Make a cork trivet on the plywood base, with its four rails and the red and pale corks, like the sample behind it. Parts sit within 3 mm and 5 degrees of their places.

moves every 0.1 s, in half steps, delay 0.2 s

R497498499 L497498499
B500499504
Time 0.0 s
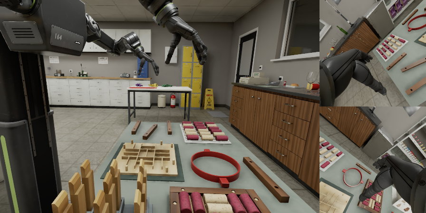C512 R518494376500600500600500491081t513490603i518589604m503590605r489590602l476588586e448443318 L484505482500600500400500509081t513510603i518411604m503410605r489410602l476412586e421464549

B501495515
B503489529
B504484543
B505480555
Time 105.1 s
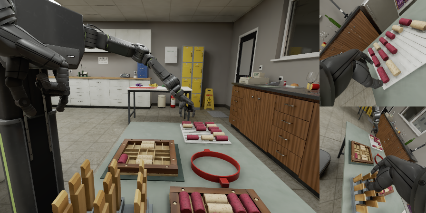C512 R455517317500600500564500577016t512520604i513560605m505536562r491534555l482532550e368464294 L540562473499600500400499502036t513494605i513428606m506463562r492466555l482468550e469476515

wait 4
L497498499
hold
hold
hold
L497514499
L497530499
L497542499
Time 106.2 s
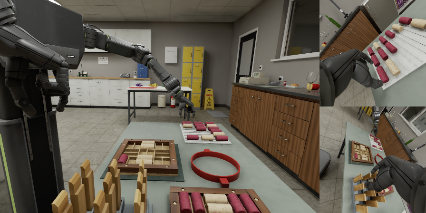C512 R454517317500600500564500577016t512520604i513560605m505536562r491534555l482532550e368464294 L540563473500600500400500502036t513494605i513428606m506463562r492466555l482468550e469476515

L497542499t500498500i500502500
L497530499t500496500i500504500
Lt500496500i500504500
L497506499t500496500i500504500
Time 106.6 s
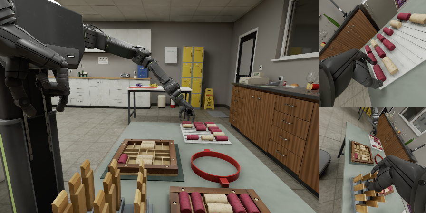C512 R455517317500600500564500577016t512520604i513560605m505536562r491534555l482532550e368464294 L540569473500600500400500502034t513493605i513429606m506463562r492466555l482468550e470480512

L498498501t499500500i499500500
L498478501t500495500i500506500r500500499l500500499
L495454496t501489499i501511499m500500498r500500497l501500498
L484430477500508500500t501484498i502515498m500500497
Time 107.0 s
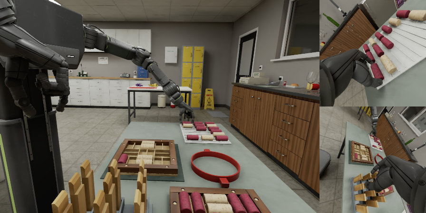C512 R454517317500600500564500577016t512520604i513560605m505536562r491534555l482532550e368464294 L539570473500600500400500502031t513491605i512431606m506463562r492466555l482468550e470480512

L468420451500520500500r500500498l501499498e494458522
L451434422500536500500t501483497i501516497m500500497r500500498l501500498e498466513
L438458399500548500500r500500498e504480500
L430480384500554500500m500500497r500500498l500500498e513492486
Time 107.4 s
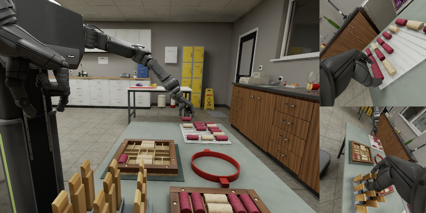C512 R454517317500600500564500577016t512520604i513560605m505536562r491534555l482532550e368464294 L537560468500600500400500508029t513489604i513433606m506463559r492466553l483467548e469474516

L426492377500556500500t501484498r500500498l500500498e518498476
L425496375498556501500e524502466
L426498377498556501500m500500498r500500498l500499498e527502459
L426498377498556501500e531502450
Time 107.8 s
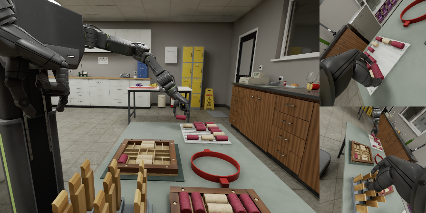C512 R455517317500600500564500577016t512520604i513560605m505536562r491534555l482532550e368464294 L524556447500600501409500540029t513489604i512433605m506463556r492466550l482467545e471473513

L424500378498556501500e534504442
L426498377498556501500m500499498r500499499l500499499e536500434
L426498377500554500500
L426498377500554500500
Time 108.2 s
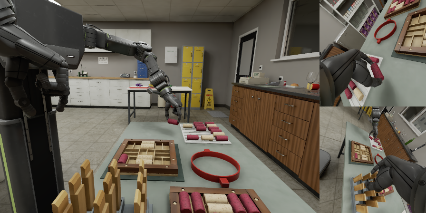C512 R454517317500600500564500577016t512520604i513560605m505536562r491534555l482532550e368464294 L514556429500600500423500564029t513489604i512433605m506463554r492466548l482466544e476473504

L424498378500554500500
L424498378498556501500r500499499e532494402
L424498378498556501500e530486394
L427498378498556501500e526476380
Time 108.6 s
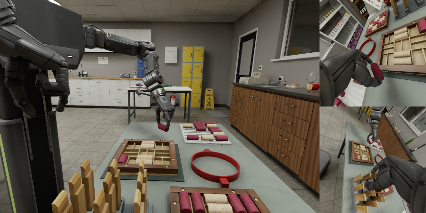C512 R454517317500600500564500577016t512520604i513560605m505536562r491534555l482532550e368464294 L502556409500600501446499584029t513489604i512433605m506462552r492465548l482465543e481473491

L425500379498556501500e519474367
L428500380498558501500e510472359
L430506384500558500500e498476363
L440514403499546498500e491500383
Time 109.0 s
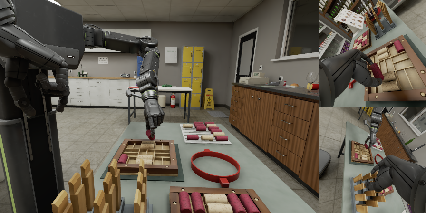C512 R454517317500600500564500577016t512520604i513560605m505536562r491534555l482532550e368464294 L490556388500600500476499597029t513489604i512433605m506462552r492465547l482465543e485470470

L453522425497530499500e488524417
L470526455497516499500e489536456
L484522479e492536482
L493516495e495526496
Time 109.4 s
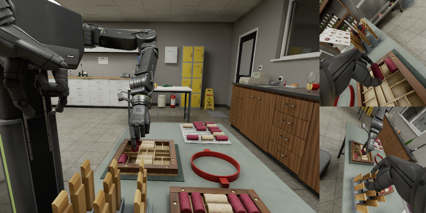C512 R454517317500600500564500577016t512520604i513560605m505536562r491534555l482532550e368464294 L480559372500600500501500600029t513489604i512433605m506462552r492465547l482465543e483471455

hold
hold
hold
hold
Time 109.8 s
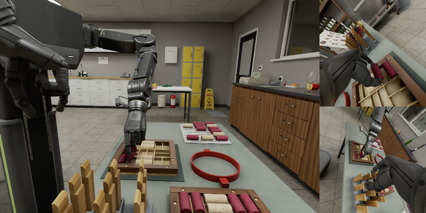C512 R454517317500600500564500577016t512520604i513560605m505536562r491534555l482532550e368464294 L479562371500600500503500600029t513489604i512433605m506462552r492465547l482465543e483474454

L498498504
hold
Lt500483498r499499500l500499500
L498498505
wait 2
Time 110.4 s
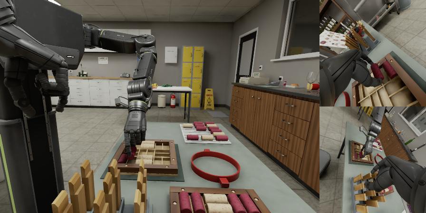C512 R454517317500600500564500577016t512520604i513560605m505536562r491534555l482532550e368464294 L479562371500600500503500600029t512489605i512433605m506462552r491464547l482465543e483474455

L498498504
hold
hold
L495512503
L495526503t501485498i502515498e494528501
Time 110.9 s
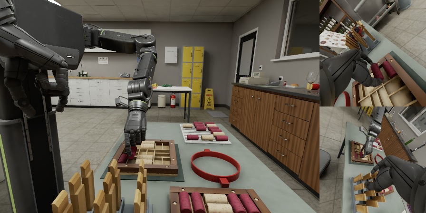C512 R454517317500600500564500577016t512520604i513560605m505536562r491534555l482532550e368464294 L479561371500600500503500600029t512489605i512433605m506462552r491464547l482464543e483474455

L495532503i502514498e492538502
L498528504t500489499i501510499e492536502
L498518504t500496500i500504500e495524503
Lt500501500i499500500
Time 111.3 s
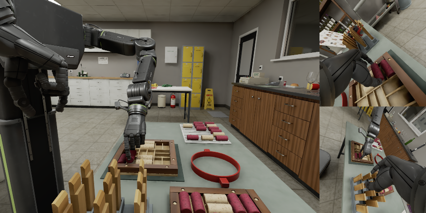C512 R454517317500600500564500577016t512520604i513560605m505536562r491534555l482532550e368464294 L479566371500600500503500600029t512489605i513433605m506462552r491464547l482464543e482479455

Lt500501500i499499500
Lt500502500i500498500
Lt500502500i500498500
Lt500504500i500496500
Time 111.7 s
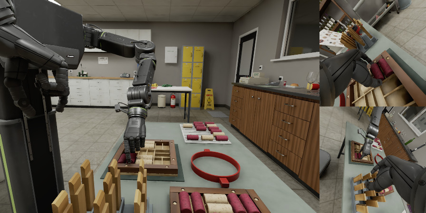C512 R454517317500600500564500577016t512520604i513560605m505536562r491534555l482532550e368464294 L479567371500600500503500600033t512492605i512431605m506462552r491464547l482464543e482481456

Lt500503500i500497500m500501503r500501502l500501502
L499494503t500501500m500502506r500502503l500501503
L499478503t501500500m500502506r500502505l501502504
L502458508m500500505r500501504l500500503
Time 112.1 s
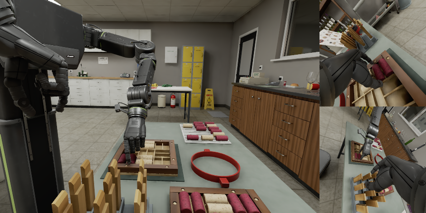C512 R454517317500600500564500577016t512520604i513560605m505536562r491534555l482532550e368464294 L479567371500600500503500600036t512495605i512428605m506464557r491465550l481466545e482481456

L515442526500492500500m500499504r500500503l501502503
L529440548500484500500r500500503l501501502
L546454568500472500500l501501502
L559470584500462500500
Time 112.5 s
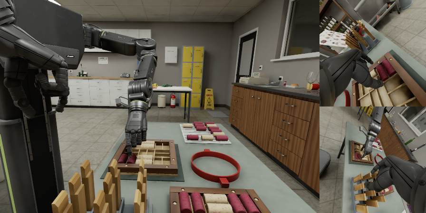C512 R454517317500600500564499577016t512520604i513560605m505536562r491534555l482532550e368464294 L481559374500600500499500600037t513495605i512427605m506463561r491466554l482467549e484476461

L568486595500456500500m500500501r500500501
L574494603500454500500
L576498606500452500500e487504595
L578500610500452500500
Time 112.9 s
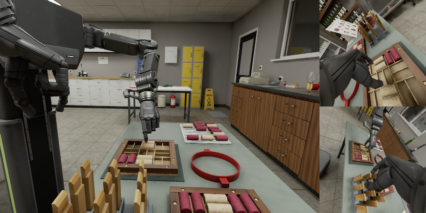C512 R454517317500600500564499577016t512520604i513560605m505536562r491534555l482532550e368464294 L492556388500600500476500597037t513495605i512427605m506463562r491466555l482467550e484476477

L578500610500452500500
L578500610500452500500
L578500610500452500500
L578500610500452500500
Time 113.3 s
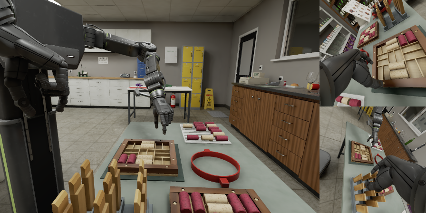C512 R454517317500600500564499577016t512520604i513560605m505536562r491534555l482532550e368464294 L507556408500600500448500585037t513495605i512427605m506463562r491466555l482467550e481477492

L578500610500454500500e479494553
L578498610502452499500
L577498608502452499500
L577498608502452499500
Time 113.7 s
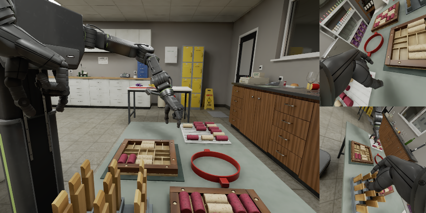C512 R454517317500600500564500577016t512520604i513560605m505536562r491534555l482532550e368464294 L518556424500600499430500571037t513495605i512427605m506463562r491466555l482467550e477476502

L577498608500454500500
L578500610500452500500
L578500610500452500500e491496517
L577500608502452499500e497496506
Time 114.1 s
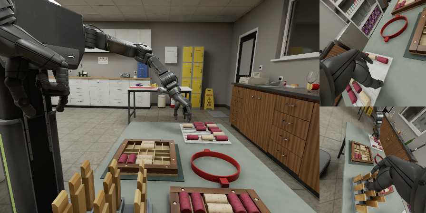C512 R454517317500600500564500577016t512520604i513560605m505536562r491534555l482532550e368464294 L531556441499600500413500550037t513495605i512427605m506463562r491466555l482467550e474476508

L577498608502452499500
L575500605502452499500
L569504597502452499500
L560510586501456497500
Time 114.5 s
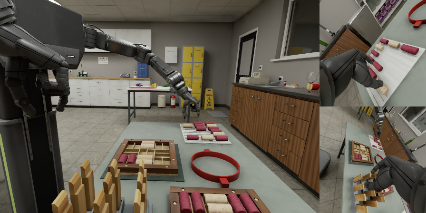C512 R455517317500600500564500577016t512520604i513560605m505536562r491534555l482532550e368464294 L545556459499600500403499524037t513495605i512427605m506463562r491466555l482467550e473476509

L548520569501466497500
L538532555
L523532533
L512526516
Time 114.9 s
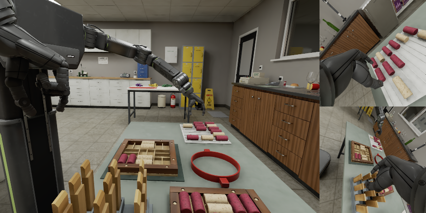C512 R455517317500600500564500577016t512520604i513560605m505536562r491534555l482532550e368464294 L554559471500600500400500504037t513495605i512427605m506463562r491466555l482467550e474479507

L503514505500498500500
hold
hold
hold
